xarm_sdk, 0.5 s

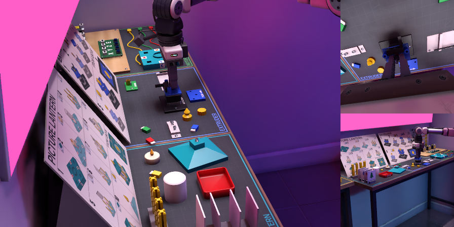R 725 47 69, 0 0 -100, 22 -98 0, 13. Camera 614 1486 763, 8 -87 -48, -100 -5 -7
arm.set_servo_cartesian([724.8, 47.4, 68.6, -179.8, 0.0, 12.6])
arm.set_gripper_position(99)

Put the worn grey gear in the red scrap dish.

arm.set_servo_cartesian([724.7, 47.2, 98.8, -179.8, 0.0, 12.6])
arm.set_gripper_position(0)
